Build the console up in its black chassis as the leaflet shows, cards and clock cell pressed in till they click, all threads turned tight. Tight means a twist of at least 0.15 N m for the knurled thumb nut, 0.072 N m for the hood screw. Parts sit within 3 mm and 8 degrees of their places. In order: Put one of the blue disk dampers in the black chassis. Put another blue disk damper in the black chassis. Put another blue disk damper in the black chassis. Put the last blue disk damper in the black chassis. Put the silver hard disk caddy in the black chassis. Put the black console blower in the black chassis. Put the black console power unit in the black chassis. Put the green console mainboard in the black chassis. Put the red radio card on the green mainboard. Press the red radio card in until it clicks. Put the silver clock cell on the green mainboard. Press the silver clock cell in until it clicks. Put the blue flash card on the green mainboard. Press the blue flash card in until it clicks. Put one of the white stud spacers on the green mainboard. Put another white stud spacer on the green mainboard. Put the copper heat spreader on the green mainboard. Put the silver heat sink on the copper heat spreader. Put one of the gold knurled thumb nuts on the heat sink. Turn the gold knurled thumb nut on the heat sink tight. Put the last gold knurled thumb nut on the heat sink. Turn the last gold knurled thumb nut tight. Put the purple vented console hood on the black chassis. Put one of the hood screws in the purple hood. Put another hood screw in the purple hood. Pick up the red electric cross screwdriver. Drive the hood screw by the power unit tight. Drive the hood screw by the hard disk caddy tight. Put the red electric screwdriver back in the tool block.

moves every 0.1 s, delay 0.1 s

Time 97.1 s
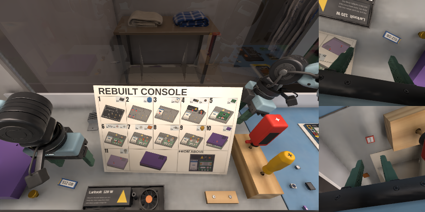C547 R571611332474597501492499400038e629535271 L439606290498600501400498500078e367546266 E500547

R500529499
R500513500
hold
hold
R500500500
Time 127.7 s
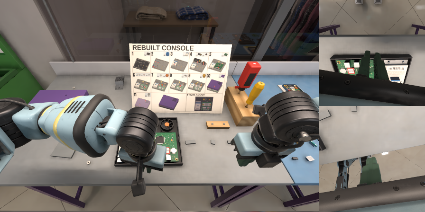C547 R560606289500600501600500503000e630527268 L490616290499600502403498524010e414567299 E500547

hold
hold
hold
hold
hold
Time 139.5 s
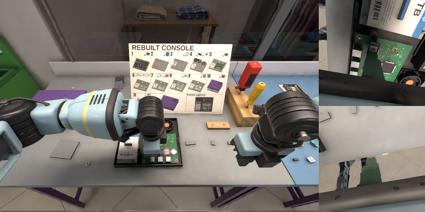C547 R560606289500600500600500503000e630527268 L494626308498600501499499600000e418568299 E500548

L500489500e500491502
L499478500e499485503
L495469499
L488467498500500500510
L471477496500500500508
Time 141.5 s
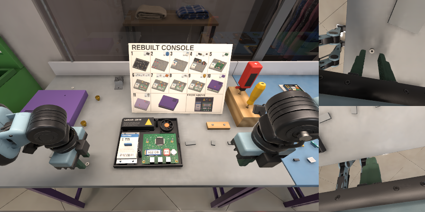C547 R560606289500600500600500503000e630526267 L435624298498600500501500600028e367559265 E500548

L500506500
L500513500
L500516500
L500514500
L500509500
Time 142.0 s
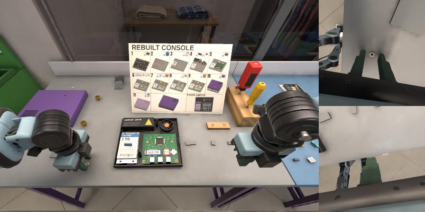C547 R560606289500600500600500503000e630526267 L435629298498600500501500600028e368560265 E500547

hold
hold
L500500500500500500472
hold
hold
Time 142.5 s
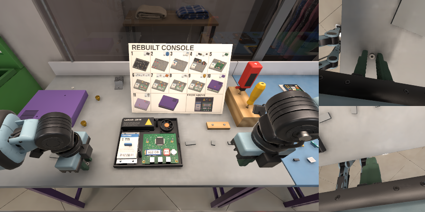C547 R560606289500600500600500503000e630526267 L435630298498600500501500600020e368561265 E500547

hold
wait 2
L500490500
L503479501
L513471505
L527469510
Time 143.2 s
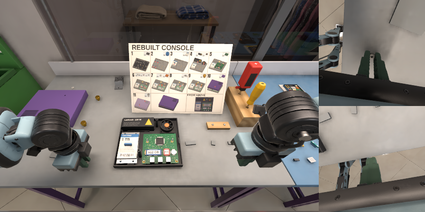C547 R560606289500600500600500503000e630526267 L436626299498600500501500600010e368560265 E500548

L542478517500500500500e530497539
L553491522500499500500e542502546
L558499523e550506545
L559501523e553507540
L559500523e555505534
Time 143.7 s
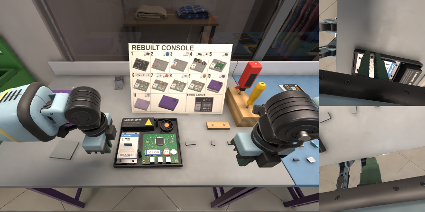C547 R560606289500600500600500503000e630526267 L459617308498600500500500600010e386560285 E500548

L557500522e554504528
L548499519e546502521
L536501515501499499500e535502513
L520506509
L507510503
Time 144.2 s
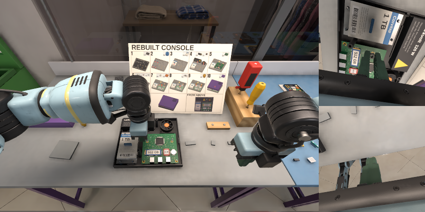C547 R560606289500600500600500503000e630526267 L486617318498600500499500600010e412562299 E500548

L501510500
hold
L500500500
hold
hold
L499502500
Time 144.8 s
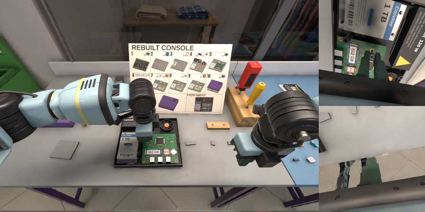C547 R560606289500600500600500503000e630526267 L488620319498600501499499600010e414563299 E500547

L499504500
L500508500
L500509500
L500507499
hold
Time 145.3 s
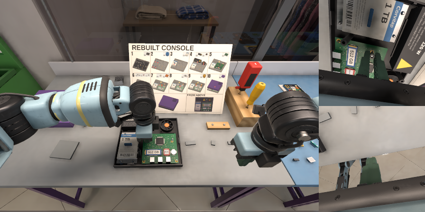C547 R560606289500600500600500503000e630526267 L488623319498600501499499600010e414565298 E500547

L500500500
hold
L500500500
L500503500
L500506500
L500507500
L500506500500500500510
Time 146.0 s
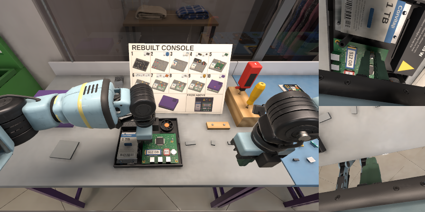C547 R560606289500600500600500503000e630526267 L488625319498600501499499600010e414566298 E500547

L500504500500500500507
hold
hold
R501499500 L500499500
R505495500 L500491500
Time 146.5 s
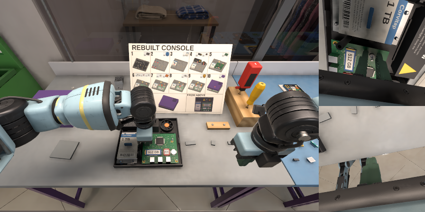C547 R560606289500600500600500503000e630526267 L488627319498600501499499600017e414567298 E500547

R512490499 L500482500
R525492498e520512471 L497474501
R536497498e527521460 L491471503
R536500498e522521461 L478479508
R528502498 L463491514500500501503
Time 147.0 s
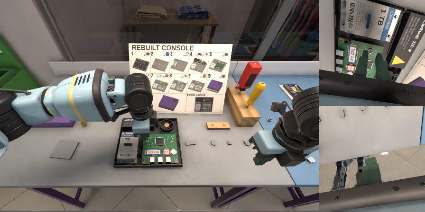C547 R572603288500600500600500503000e637531256 L485615320498600501499499600017e412562299 E500548

R514506499 L452498519
R504510500 L447500521499501500500e463493484
R500507501 L445500521e464492482
L445500521500500500500e467494481
R500500500 L446500520e471495481
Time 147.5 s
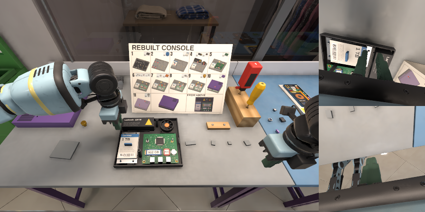C547 R577606288500600500600500503000e642536248 L458614330498600500500500600020e394558291 E500548

L445500521500500500503
L445499521
L445500521500500501504
L445500521
L445500521
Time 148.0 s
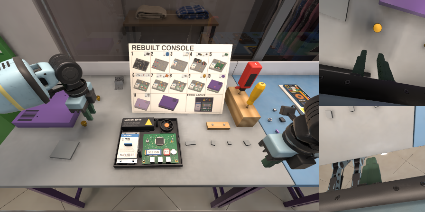C547 R577606288500600500600500503000e642536248 L428614341498600499500501600024e381556282 E500548

L445500521e491495492
L446500521500500500503e494494495
L446500521
L448500520
L458499516501501500500
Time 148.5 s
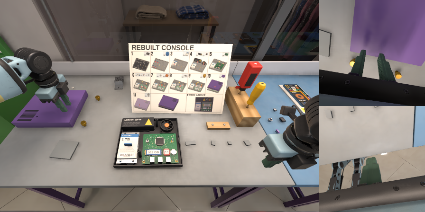C547 R577606288500600500600500503000e642536248 L399614352499600498500502600027e378554279 E500548

L469501512
L484506506
L495510502
L500508501
hold
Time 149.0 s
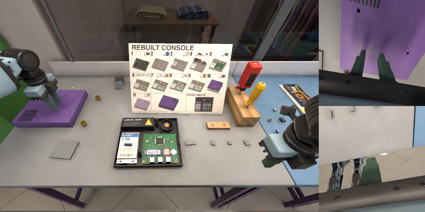C547 R577606288500600500600500503000e642536248 L387616356499600499501501600027e379555280 E500547

hold
hold
B504501500
B514502500
B528504500
R500501504 B542507500
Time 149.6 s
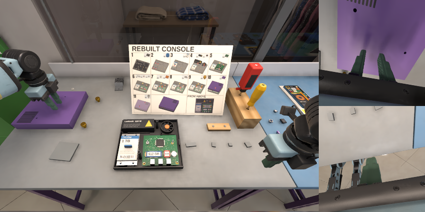C547 R577605289500600501600500503000e642536248 L388616357499600499501501600027e379556280 E500547

B552509500
B557510500
B558510501
B554509501
B546508500
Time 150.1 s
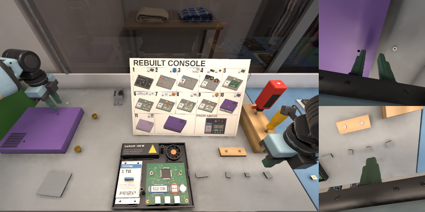C547 R577605288500600500600500503000e642536244 L388617356499600499501501600027e380555277 E500547

B536506500
B522503500
L500498497
hold
hold
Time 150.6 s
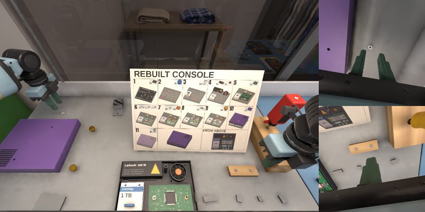C548 R577606288500600500600500503000e642536247 L388617356499600498501502600027e379555280 E500548

hold
hold
hold
hold
hold
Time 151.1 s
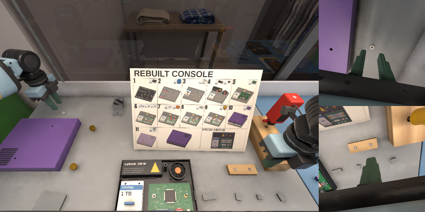C547 R577606288500600500600500503000e642536247 L388617356499600499501501600027e379555280 E500548

hold
hold
L500507501
L500513501
L501516500
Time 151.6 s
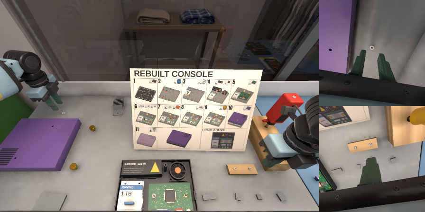C547 R577606288500600500600500503000e642536248 L388618356499600499501501600027e379556280 E500547

L501515501
L500510500
hold
hold
hold
L500506501
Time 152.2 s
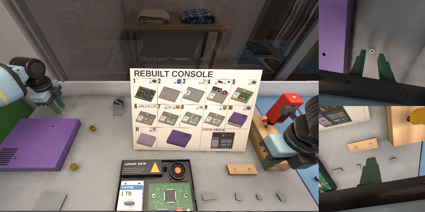C547 R577605288500600500600500503000e642536248 L388623356499600499501501600027e381558281 E500548

L500513501500500501500
L500516500
L500514500
L500508500
hold
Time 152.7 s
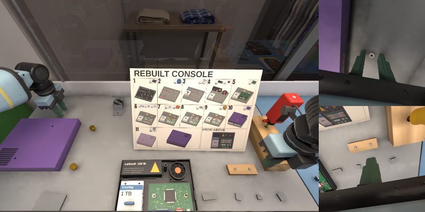C547 R577606288500600500600500503000e642536248 L388629356498600499501501600027e382561281 E500548

hold
L500500500500500500473
hold
hold
hold
